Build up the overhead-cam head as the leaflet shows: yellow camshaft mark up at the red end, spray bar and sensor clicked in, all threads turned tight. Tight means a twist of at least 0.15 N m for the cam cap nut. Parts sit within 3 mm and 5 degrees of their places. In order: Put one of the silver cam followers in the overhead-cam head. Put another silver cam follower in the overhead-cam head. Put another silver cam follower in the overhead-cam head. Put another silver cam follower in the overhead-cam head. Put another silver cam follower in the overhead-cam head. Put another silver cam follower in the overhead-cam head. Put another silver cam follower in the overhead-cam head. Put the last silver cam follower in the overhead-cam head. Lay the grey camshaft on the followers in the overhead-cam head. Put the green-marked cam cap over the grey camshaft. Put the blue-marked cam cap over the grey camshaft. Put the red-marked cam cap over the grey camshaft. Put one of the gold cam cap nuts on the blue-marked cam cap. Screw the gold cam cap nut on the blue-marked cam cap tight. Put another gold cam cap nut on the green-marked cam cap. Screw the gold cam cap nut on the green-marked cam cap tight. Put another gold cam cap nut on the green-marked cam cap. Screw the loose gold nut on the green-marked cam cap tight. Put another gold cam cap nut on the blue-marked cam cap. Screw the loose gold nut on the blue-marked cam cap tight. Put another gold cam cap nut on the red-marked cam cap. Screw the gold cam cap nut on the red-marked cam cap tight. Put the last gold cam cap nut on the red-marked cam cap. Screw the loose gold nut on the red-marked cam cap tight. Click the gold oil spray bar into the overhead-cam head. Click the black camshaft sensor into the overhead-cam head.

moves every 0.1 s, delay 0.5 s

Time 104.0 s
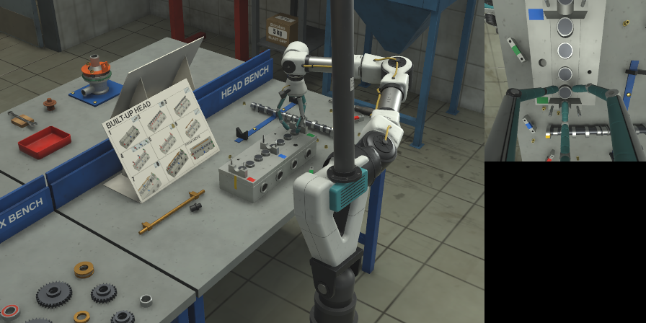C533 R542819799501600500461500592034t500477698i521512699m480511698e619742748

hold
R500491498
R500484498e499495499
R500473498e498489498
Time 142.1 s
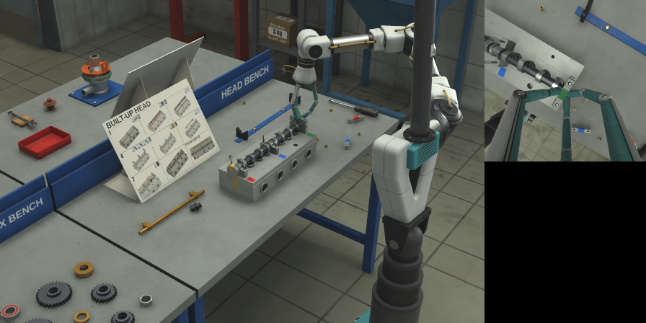C533 R547812805491599492561512579009t500485699i505507697m495507697e645734799

Ri492492496
Rt500509497i497494498m504494498
Rt500501499i506499501m495499501
Rt500496501i511503503m489503503
Rt500496501i512503503m488503503
Rt500496501i511503502m489503503
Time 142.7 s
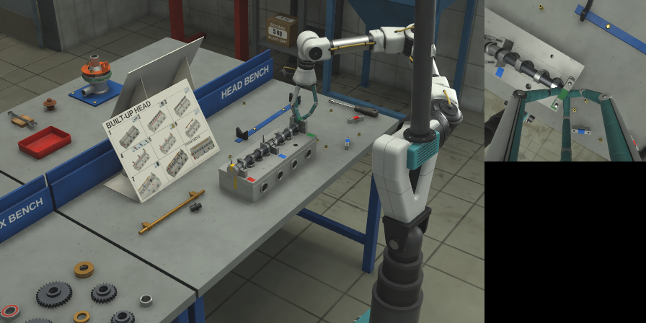C533 R547814805490599492561512579009t500485699i505507697m495507696e645735799

Rt500498500i504501500m496501501
Rt500498500i500501500m500501500
R500498498500499500500t500496500i500501500m500501499
R500491498500498500500t500494500i502502500m498502499
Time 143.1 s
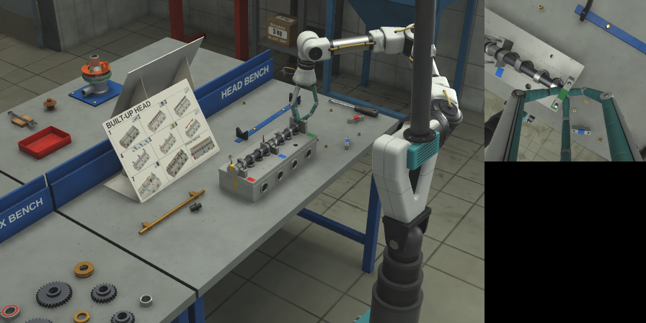C533 R547814805490599492561512579019t500482699i512508699m488508698e645735799

R502484498500495500500t500493501i502501500
R508481499501488500500
R517483500503480499500t500499500e511497499
R528493502504470499500t500502500e521503500
R537504503504460499500e527509501
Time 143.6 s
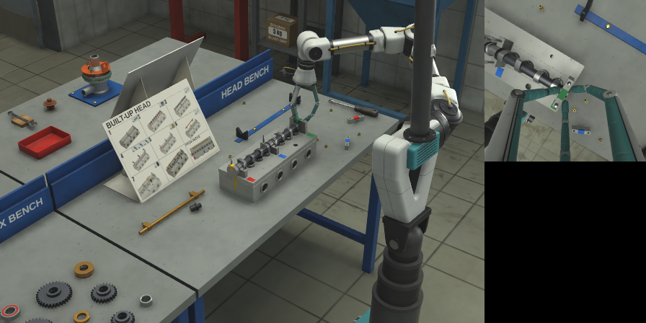C533 R547814805490599492561512579028t500481699i518510700m482510700e645735799

R543515504504449498500t500502500e530516502
R547522505504442498500e532517501
R547527504503437497500
R546528504503435497500
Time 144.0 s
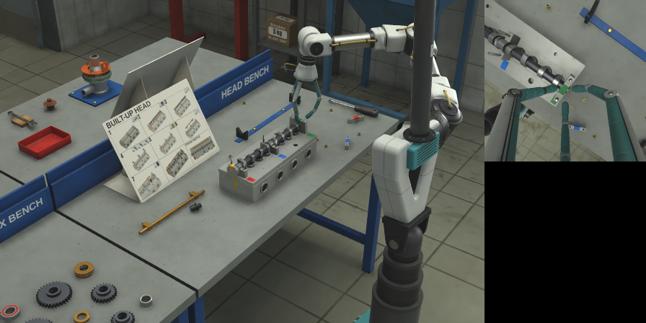C533 R549809805491599492551512585036t500474700i520512700m479512699e646734799

R545528503501434497500
R544529503500436497500e530519497
R543528503499441496500
R539527503499447496500
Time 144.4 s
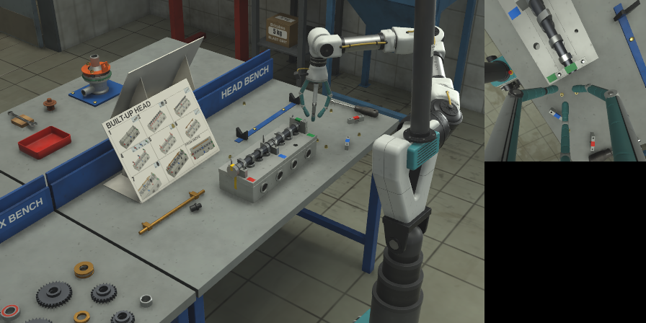C533 R560811807496600493512507599035t500476700i520512700m479512699e656737799

R534524502499456497500
R528522502499465497500
R521519501499475498500
R514516500499483498500
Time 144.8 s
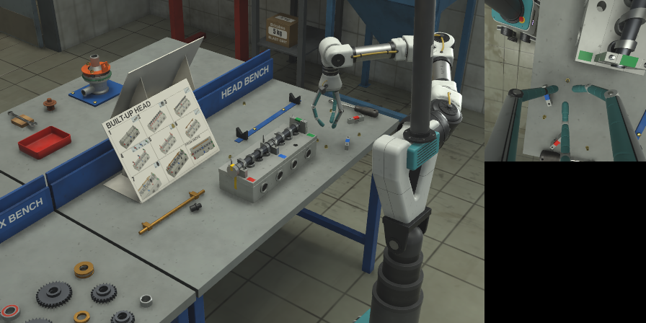C533 R575821809502600495444505582034t500476700i520512700m479512699e666744799

R507510499499490499500
hold
hold
hold
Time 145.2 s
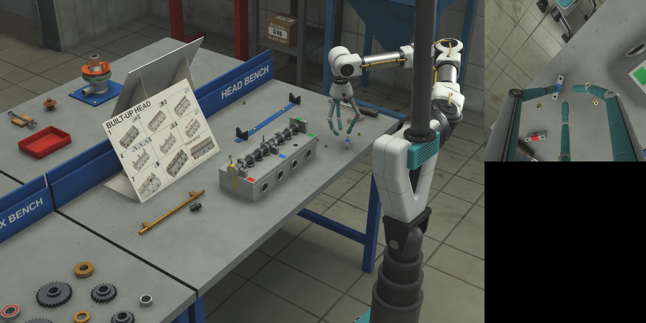C533 R588830811508600497408509538034t500476700i520512700m479512699e673748798

hold
R500503499
R500509500501501500500
R500513500
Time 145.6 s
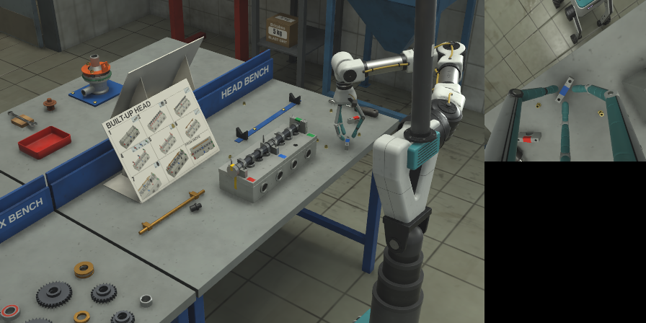C533 R593835811510599498403511519034t500476700i520512700m479512699e675751797

R500514500
R500512499e501501500
R500509499
R500505499
hold
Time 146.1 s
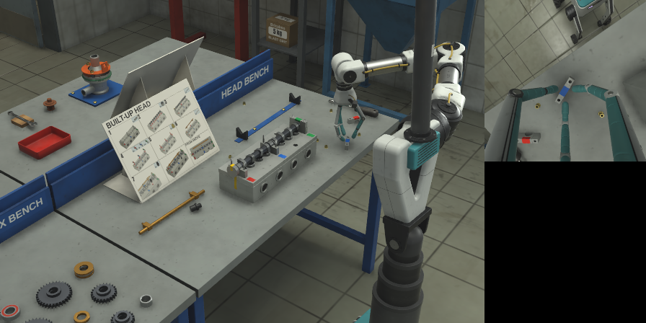C533 R593836811510599498402511519034t500476700i520512700m479512699e675751797

hold
Rt500504500i497498500m502499501
R500499498t500509500i492495500m506496501
Rt500512500i489494500m510494500
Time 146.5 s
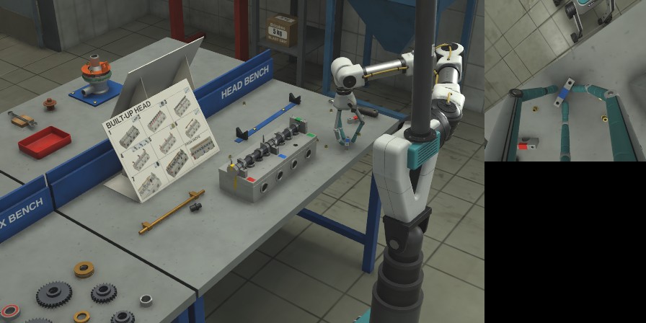C533 R593841812511599498403511520034t500476700i520512700m479512699e675752798

Rt500503499i497498499m503498499
Rt500506497i493495497m507496497
Rt500511495i489491494m511492495
Rt500514495i485489493m514490494
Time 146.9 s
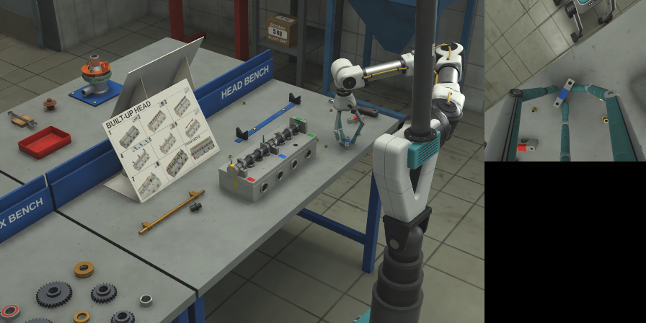C533 R593842812511599498403511520033t500477700i520511700m480512699e674752798

Ri489490495m510491496
Rt500514495i489491495m510491495
Ri492491496m508492496
hold
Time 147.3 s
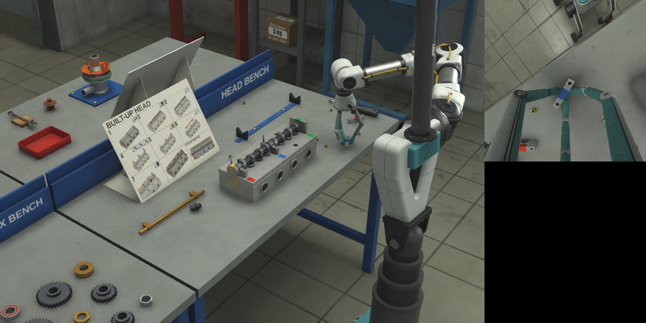C533 R593842812510599498403511520019t500484699i512508699m486509699e674752798

hold
R499490498500498501500t500514496i493489496m507491496
R497482496500497501500
R491473490500494501500
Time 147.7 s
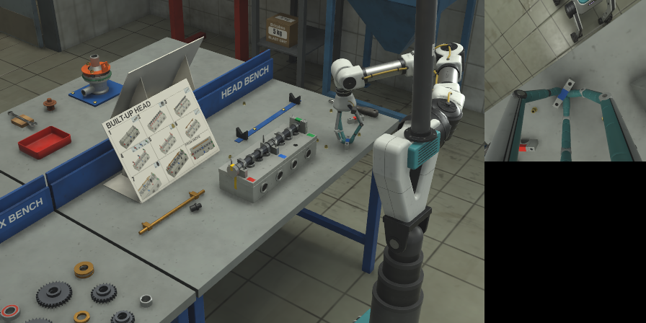C533 R593842812510599498403511520009t500485699i505507697m493507697e674752798

R484467481500491500500
R475465469500486500500
R468465458500482500500i494489496m506490496
R460466450500478501500
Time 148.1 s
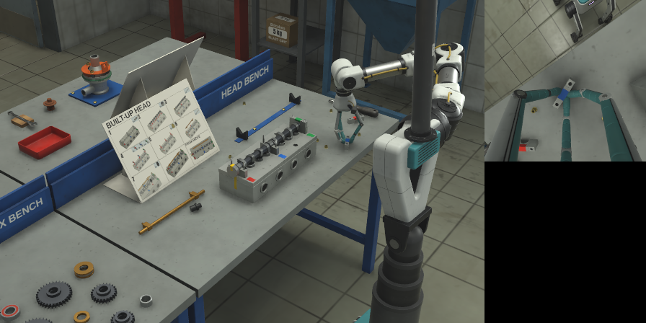C533 R593841812510599498402511520009t500485698i505507697m494507697e675752798

R454467446500475501500
R448470446500473501500
R443471448500471500500e440470501
R439472452500471500500i495488497m506490497
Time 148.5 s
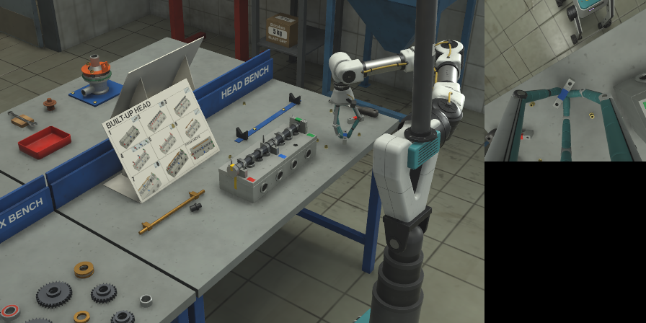C533 R589832807510600499401510511009t500485699i505507697m494507697e672749798

R435472457500471500500
R433473464500471500500
R432474469500472500500i491492495m508493496e433485488
R434476475500474500500e436488485
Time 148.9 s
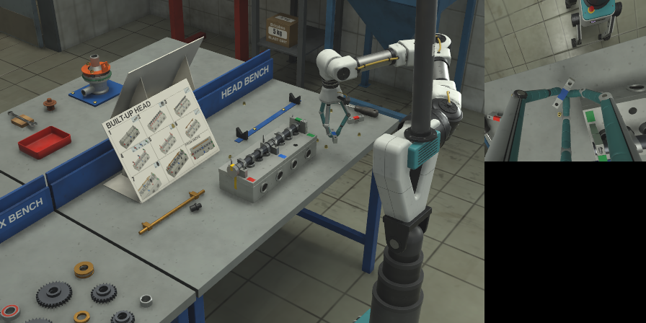C533 R575822791508600502402509484009t500485699i505506697m494506696e659743800

R436478481500477500500e441491483
R442482487500481500500e447496483
R448485493500484500500e454497483
R456487493500487500500
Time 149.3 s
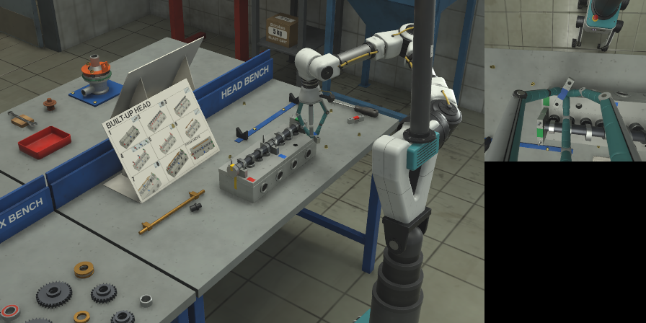C533 R557815778508600505410509457009t500484699i506506697m494506697e637734798

R463490492501489501500
R473496491501492501500
R482502493501495501500
R491504495
